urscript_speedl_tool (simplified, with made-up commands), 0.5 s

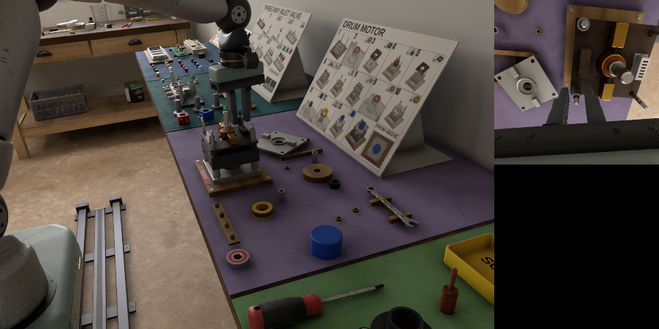R -38 326 865, 0 100 0, -88 0 -47, 21. Camera 442, -3 46 89, 100 7 0

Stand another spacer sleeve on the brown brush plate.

speedl(in_tool([0.059, -0.085, -0.053, 0.00, 0.00, 0.02]), a=5)
rq_move(199)
